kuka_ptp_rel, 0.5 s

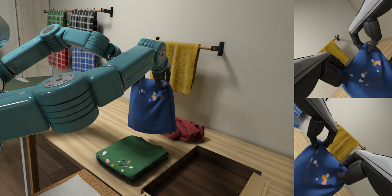R joints 126 25 -86 62 105 -45 -6, 748 -60 294, 31 29 -90, 65 63 43, 4, tips 19 40 122, 21 60 125, 5 58 124. L joints 147 8 -108 81 66 -81 90, 691 44 294, 41 12 -91, -87 -25 -42, 4, tips 13 -39 123, 22 -58 125, 4 -58 126. Torso joints 116. Base. Camera 398 -722 462, 39 88 -28, 92 -38 8

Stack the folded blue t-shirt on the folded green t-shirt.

R: PTP_REL {A1 -3.08, A2 -2.85, A3 2.41, A4 -7.70, A5 2.04, A6 -0.97, A7 -7.47}
R: GRIP(0.0)
L: PTP_REL {A1 -3.21, A2 -2.90, A3 -0.74, A4 -5.37, A5 -1.61, A6 1.54, A7 -0.62}
L: GRIP(0.0)
